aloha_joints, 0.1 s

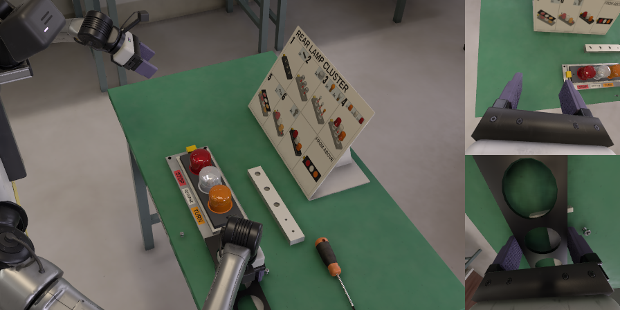R joints 55 50 -62 105 -109 92 -38, 502 -267 845, 1 6 -100, 100 -6 0, 79. L joints 54 72 -40 129 -117 72 39, 499 329 1061, 70 -17 -69, -23 -97 0, 66. Torso joints 278. Base. Camera 169 -932 1979, 30 65 -70, 91 -41 1
[0.948, 1.249, -0.700, 2.244, -2.045, 1.257, 0.680, 0.70, 0.966, 0.870, -1.088, 1.830, -1.900, 1.612, -0.655, 0.84, 0.278, 0.000, 0.000, 0.000]

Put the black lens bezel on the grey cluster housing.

[0.949, 1.248, -0.700, 2.243, -2.046, 1.257, 0.680, 0.70, 1.012, 0.870, -1.068, 1.854, -1.859, 1.667, -0.633, 0.74, 0.278, 0.000, 0.000, 0.000]
